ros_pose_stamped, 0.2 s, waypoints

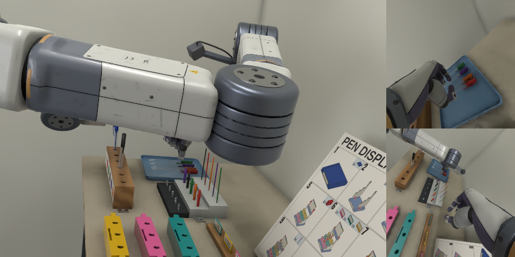R 578 -56 1003, 0 0 -100, 52 86 0, 3, tips 15 34 124, 16 60 125, 6 44 74, -10 40 66, -21 39 60. L 685 325 829, -2 18 -98, -37 -92 -16, 3, tips 17 -33 106, 18 -60 108, 6 -43 74, -10 -40 66, -21 -39 60. Camera 12 -866 1245, 50 84 -23, 87 -48 13
right_pose: {position: {x: 0.5776, y: -0.0556, z: 1.0026}, orientation: {x: -0.269, y: -0.963, z: 0.001, w: 0.001}}
right_gripper: {position: 0.0027}
right_thumb: {thumb_x: 0.0152, thumb_y: 0.0340, thumb_z: 0.1244}
right_index: {index_x: 0.0156, index_y: 0.0599, index_z: 0.1253}
right_middle: {middle_x: 0.0061, middle_y: 0.0436, middle_z: 0.0740}
right_ring: {ring_x: -0.0100, ring_y: 0.0400, ring_z: 0.0660}
right_little: {little_x: -0.0213, little_y: 0.0386, little_z: 0.0597}
left_pose: {position: {x: 0.6850, y: 0.3254, z: 0.8292}, orientation: {x: -0.979, y: 0.185, z: 0.027, w: 0.085}}
left_gripper: {position: 0.0033}
left_thumb: {thumb_x: 0.0173, thumb_y: -0.0335, thumb_z: 0.1063}
left_index: {index_x: 0.0183, index_y: -0.0603, index_z: 0.1079}
left_middle: {middle_x: 0.0064, middle_y: -0.0434, middle_z: 0.0739}
left_ring: {ring_x: -0.0097, ring_y: -0.0399, ring_z: 0.0658}
left_little: {little_x: -0.0215, little_y: -0.0393, little_z: 0.0597}

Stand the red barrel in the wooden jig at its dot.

right_pose: {position: {x: 0.5773, y: -0.0555, z: 1.0028}, orientation: {x: -0.269, y: -0.963, z: 0.001, w: 0.001}}
right_gripper: {position: 0.0033}
right_thumb: {thumb_x: 0.0152, thumb_y: 0.0341, thumb_z: 0.1243}
right_index: {index_x: 0.0154, index_y: 0.0605, index_z: 0.1254}
right_middle: {middle_x: 0.0060, middle_y: 0.0434, middle_z: 0.0739}
right_ring: {ring_x: -0.0100, ring_y: 0.0400, ring_z: 0.0661}
right_little: {little_x: -0.0210, little_y: 0.0386, little_z: 0.0598}
left_pose: {position: {x: 0.6847, y: 0.3245, z: 0.8262}, orientation: {x: -0.979, y: 0.183, z: 0.027, w: 0.086}}
left_gripper: {position: 0.0031}
left_thumb: {thumb_x: 0.0172, thumb_y: -0.0336, thumb_z: 0.1063}
left_index: {index_x: 0.0182, index_y: -0.0602, index_z: 0.1078}
left_middle: {middle_x: 0.0064, middle_y: -0.0431, middle_z: 0.0735}
left_ring: {ring_x: -0.0098, ring_y: -0.0399, ring_z: 0.0658}
left_little: {little_x: -0.0214, little_y: -0.0397, little_z: 0.0592}
